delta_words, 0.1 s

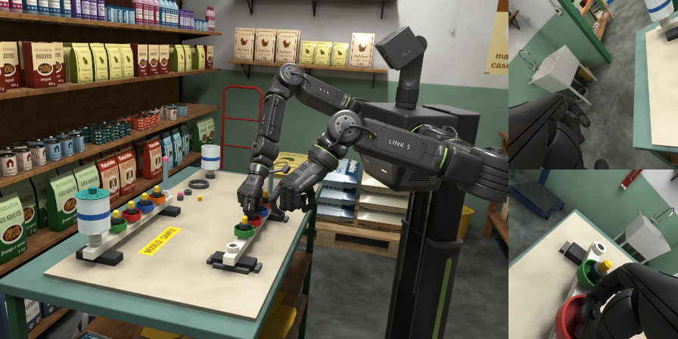R 20 496 1242, 0 100 1, -42 1 -91, 19, tips 12 20 105, 20 51 105, 6 53 106, -8 34 50, -18 33 45. L 95 335 843, 0 100 1, 91 -1 41, 28, tips 13 -11 90, 13 -68 92, 5 -37 62, -9 -34 55, -18 -33 50. Base. Camera 598, 1 28 96, 100 -5 0

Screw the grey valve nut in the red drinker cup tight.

R left 1 up 1 cw 8 close 15t504520494i499492497m499488495r500501498l500501498 L up 1 away 1 tipaway 0 open 1t499500500i500500500m500500500r500500500l500500499 B500500500
